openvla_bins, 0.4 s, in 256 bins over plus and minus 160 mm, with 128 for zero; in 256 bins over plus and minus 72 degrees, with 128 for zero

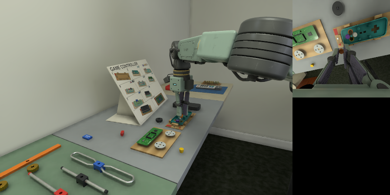R 145 57 712, 5 96 27, 73 -22 65, 13. Base. Camera 342, -4 -96 -28

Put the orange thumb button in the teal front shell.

120 124 167 127 94 118 22 128 128 128
